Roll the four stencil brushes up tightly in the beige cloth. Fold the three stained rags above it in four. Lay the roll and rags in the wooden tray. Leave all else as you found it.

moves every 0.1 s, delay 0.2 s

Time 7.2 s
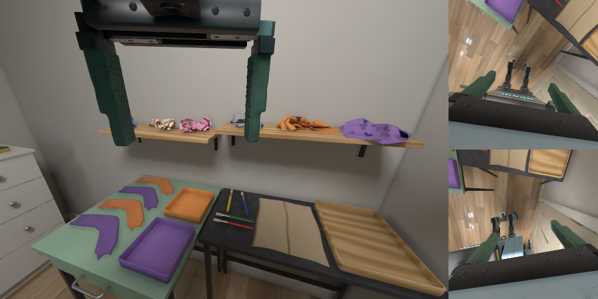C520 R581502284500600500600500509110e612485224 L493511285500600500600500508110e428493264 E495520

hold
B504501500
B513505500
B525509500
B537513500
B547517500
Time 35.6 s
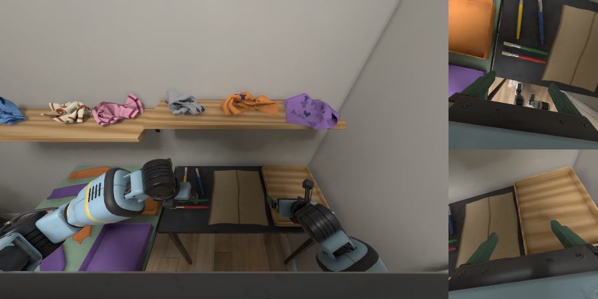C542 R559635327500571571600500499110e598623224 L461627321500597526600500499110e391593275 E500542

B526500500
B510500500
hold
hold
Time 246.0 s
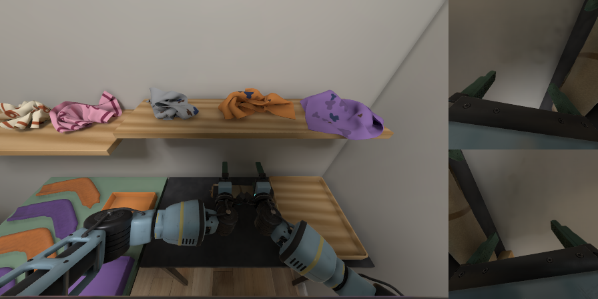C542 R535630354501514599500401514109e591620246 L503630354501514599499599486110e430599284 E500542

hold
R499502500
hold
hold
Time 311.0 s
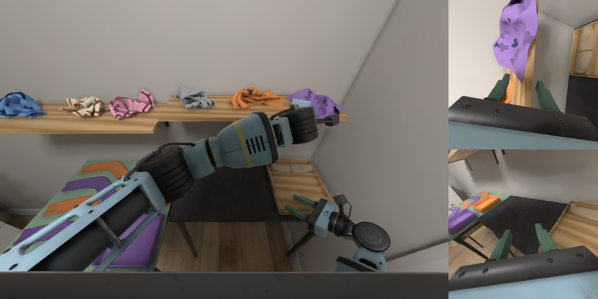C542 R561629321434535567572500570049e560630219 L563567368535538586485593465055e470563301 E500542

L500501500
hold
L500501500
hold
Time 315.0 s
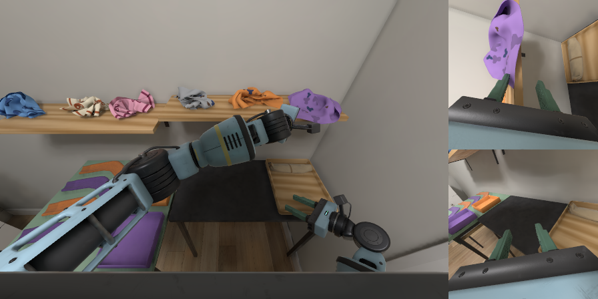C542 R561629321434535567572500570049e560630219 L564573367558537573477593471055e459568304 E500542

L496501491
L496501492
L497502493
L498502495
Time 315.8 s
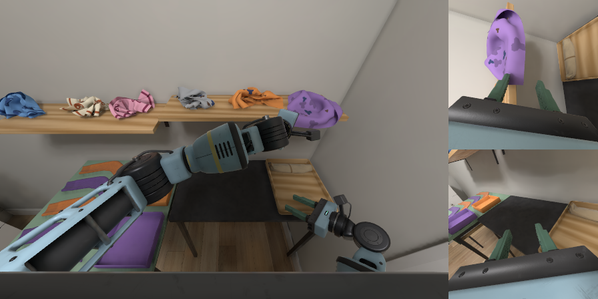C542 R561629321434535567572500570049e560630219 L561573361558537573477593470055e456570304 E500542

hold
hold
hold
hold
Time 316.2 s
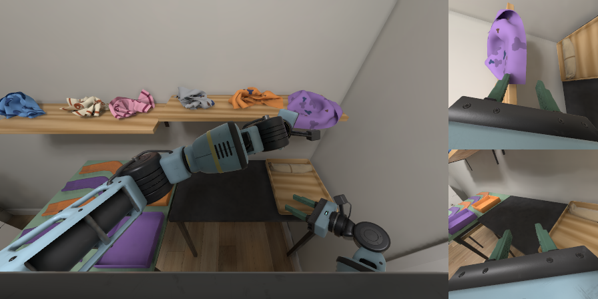C542 R561629321434535567572500570049e560630219 L561573361558537573477593470055e456570304 E500542

hold
L500498500
L501496501
L502493502500500501500
L502491502
L502490502
L502491503
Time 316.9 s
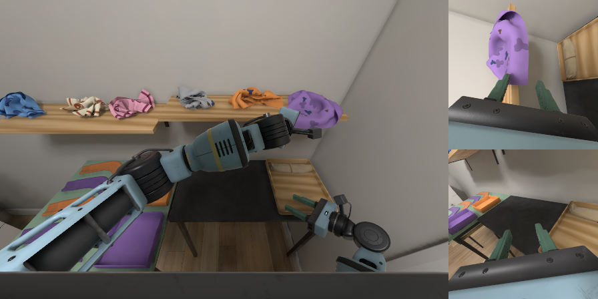C542 R561629321434535567572500570049e560630219 L562570362557538573476593470055e457568305 E500542

L502492502
L501494501
hold
hold
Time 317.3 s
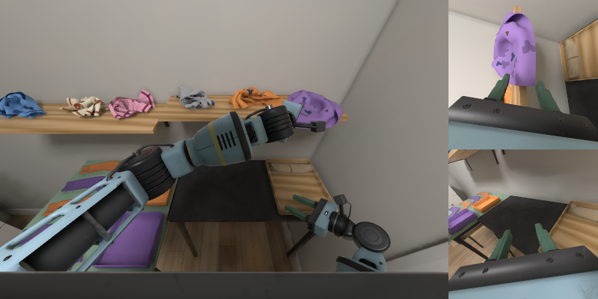C542 R561629321434535567572500570049e560630219 L562567362557538573476593470055e458566305 E500542

hold
L499501499502500499500
L498502498504499497500
L496503496506498496500
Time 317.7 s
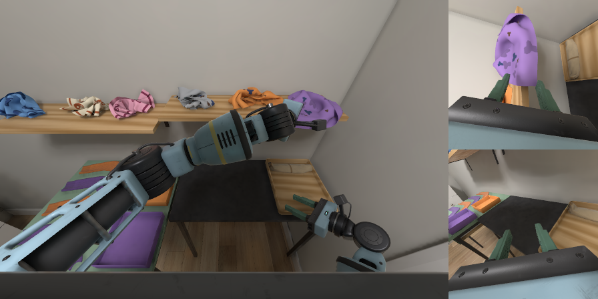C542 R561629321434535567572500570049e560630219 L562566362558537573477593471055e457566305 E500542

L495503495508497495500
L494505495508497494500
L494505495508498494500
L494504495508498495500
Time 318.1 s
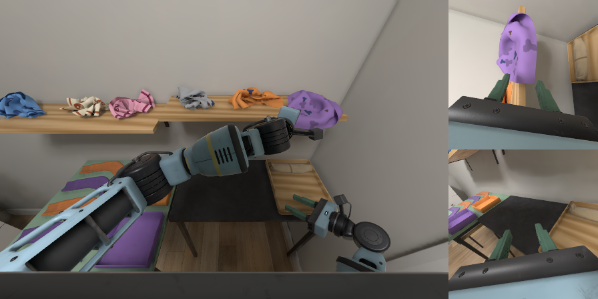C542 R561629321434535567572500570049e560630219 L560568361557526578484596479055e455571304 E500542

L494504496508497495500
L496504497507497495500
L499503500506498496500
L503501505
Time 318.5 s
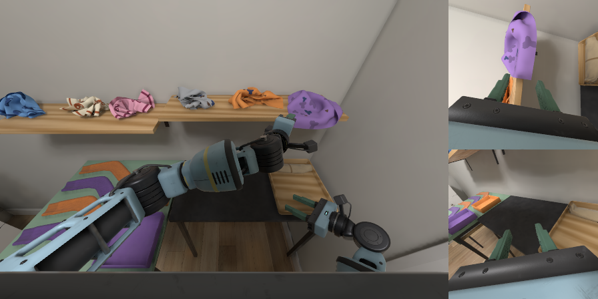C542 R561629321434535567572500570049e560630219 L558570359555512582492599490055e453580301 E500542

L506500511501500499500
L508500513
L508500513
L508499513
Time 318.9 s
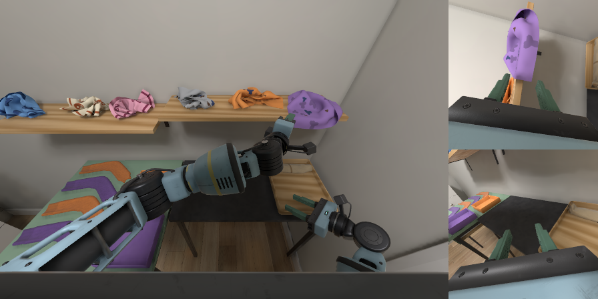C542 R561629321434535567572500570049e560630219 L559570362555507583496600494055e454582300 E500542

L508500513
L508500512
L508499512
L506500510
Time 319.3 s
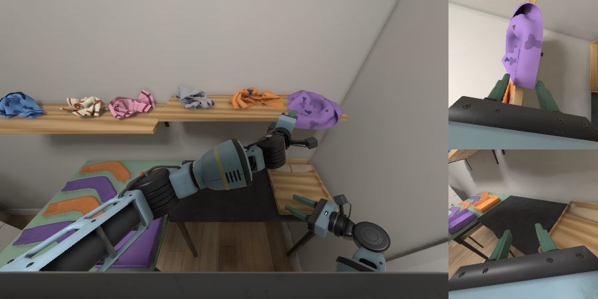C542 R561629321434535567572500570049e560630219 L563570367555507583496600494055e459580300 E500542

L504500507
L502500504
hold
hold
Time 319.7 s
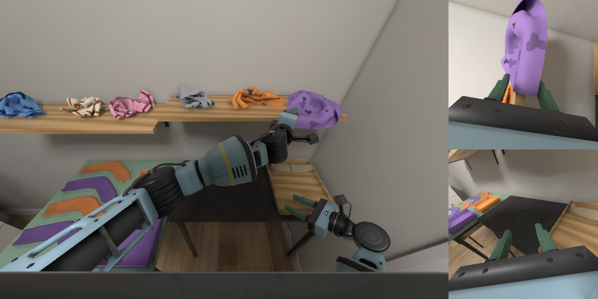C542 R561629321434535567572500570049e560630219 L566570371555507583496600494055e463577300 E500542

hold
L500502500500500500495
L500503500
L500502500500500500495
hold
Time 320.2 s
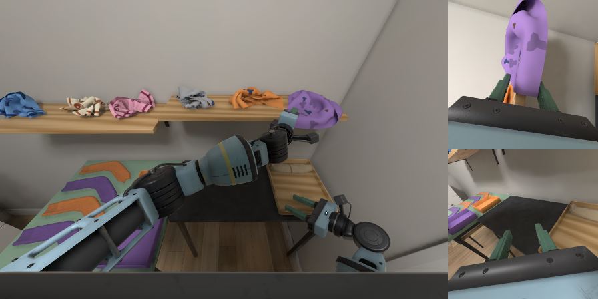C542 R561629321434535567572500570049e560630219 L566570371555507583496600494050e463577300 E500542

L500500500500500500495
hold
hold
hold
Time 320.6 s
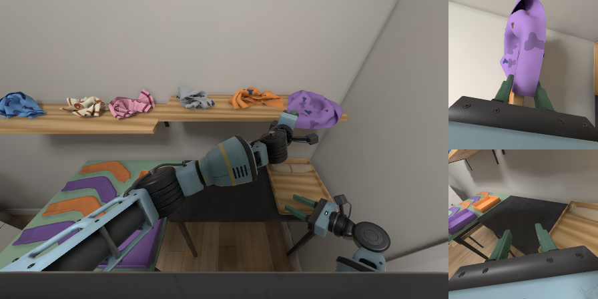C542 R561629321434535567572500570049e560630219 L566570371555507583496600494040e463577299 E500542

L500501500
hold
L500502500
L501502500500500500497
L501502500500500500508
hold
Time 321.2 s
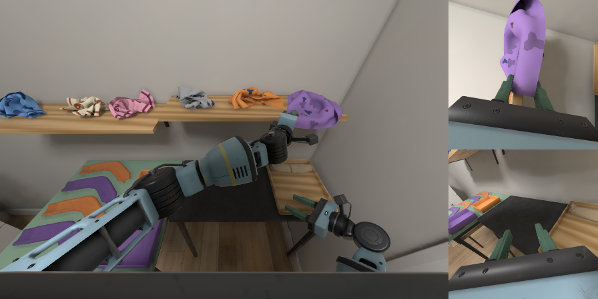C542 R561629321434535567572500570049e560630219 L566571372555507583496600494040e463578299 E500542

L500503499
L499503497
L498502496
L497502495
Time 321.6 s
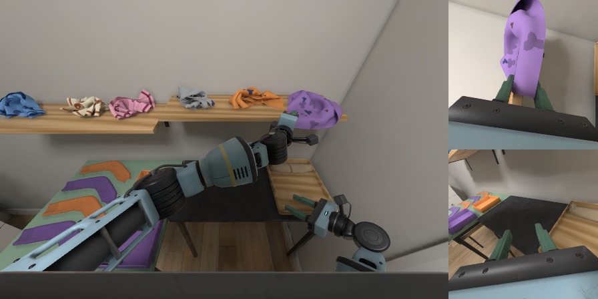C542 R561629321434535567572500570049e560630219 L566571371555506583496600495039e463578299 E500542

L497502494499500501490
L497502493
L496502492
L496506492499499501509
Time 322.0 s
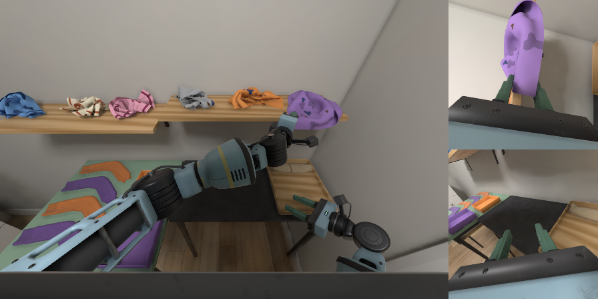C542 R561629321434535567572500570049e560630219 L565571369555507583496600495039e462579299 E500542

L496505492
L497499493
L497500493499500500497
L497500494
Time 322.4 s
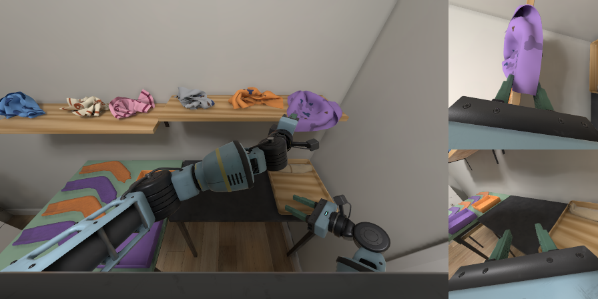C542 R561629321434535567572500570049e560630219 L563571366554507584496600495039e460581299 E500542

L497502496
L499500497
hold
L500500499
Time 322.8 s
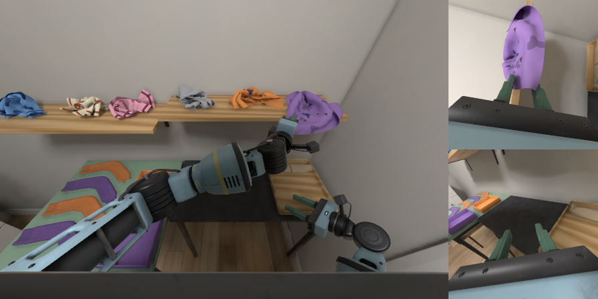C542 R561629321434535567572500570049e560630219 L562571363555507584496600494036e458582299 E500542

L500501500500500500503
hold
L500500500
hold
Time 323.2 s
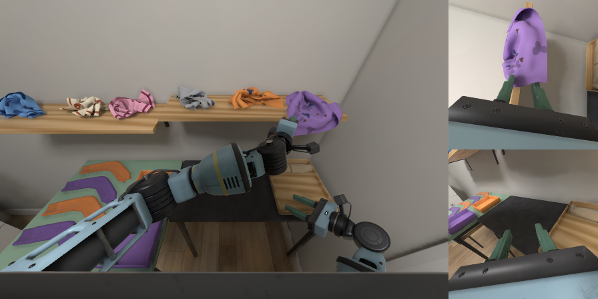C542 R561629321434535567572500570049e560630219 L562571363554507584495600494039e458582299 E500542

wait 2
L496502496499501498506
L492503490497502497500
L488506484495504495500
L485507481494505493500
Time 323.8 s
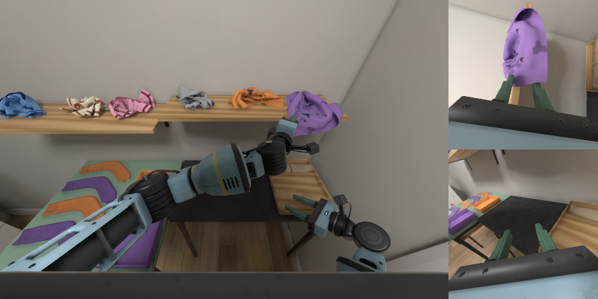C542 R561629321434535567572500570049e560630219 L561572361555507583497600493039e455584299 E500542

L485508481493505493500
L488507483493505492500
L492508488491506491500
L495509494490507490500
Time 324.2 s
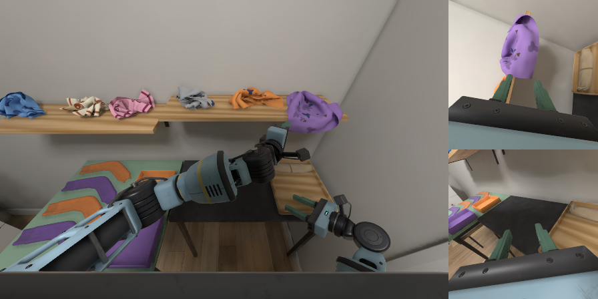C542 R561629321434535567572500570049e560630219 L555574354561509579505599485045e448589298 E500542

L497509496490507489500
L497509497489507489500
L498508497489508489500
L497509497489508489500
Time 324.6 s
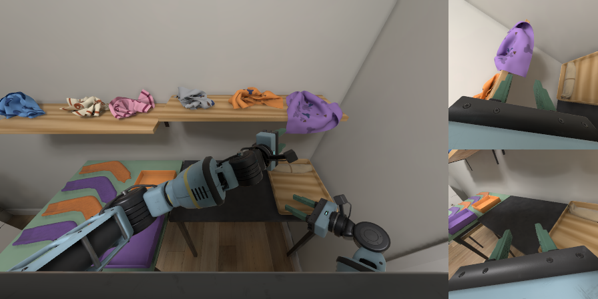C542 R561629321434535567572500570049e560630219 L552578351570510571517594470045e441594295 E500542

L497509497489507489500
L497508497489507489500
L498508496490507489500
L497508496490508489500
